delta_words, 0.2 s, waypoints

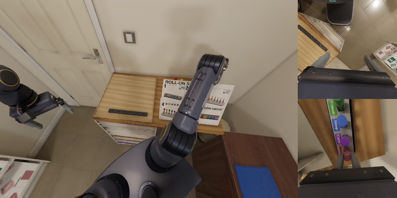R 457 651 585, 0 100 0, 36 0 93, 23. L -392 416 192, 0 100 0, -82 0 -58, 110. Base. Head -35 55. Camera 740, 0 82 57, 100 0 0

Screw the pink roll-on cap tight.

R down 1 cw 26 close 7 L right 0 tipaway 0
